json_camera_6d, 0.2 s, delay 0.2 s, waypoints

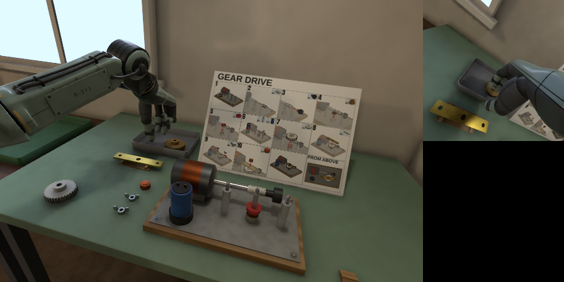R -169 -28 704, -6 87 48, 33 -44 84, 34, tips 19 30 149, 31 83 150, 8 83 150, -13 48 79. Camera 410, 7 -88 -47
{"arm": {"position": [-0.169, -0.028, 0.704], "rotation": [-0.943, -0.209, 0.257, 0.325, -0.437, 0.839], "gripper": 0.034, "thumb": [0.019, 0.030, 0.149], "index": [0.031, 0.083, 0.150], "middle": [0.008, 0.083, 0.150], "ring": [-0.013, 0.048, 0.079]}}

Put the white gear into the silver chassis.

{"arm": {"position": [-0.231, 0.003, 0.639], "rotation": [-0.928, -0.231, 0.291, 0.365, -0.419, 0.831], "gripper": 0.034, "thumb": [0.019, 0.029, 0.149], "index": [0.031, 0.083, 0.150], "middle": [0.008, 0.083, 0.150], "ring": [-0.013, 0.049, 0.079]}}
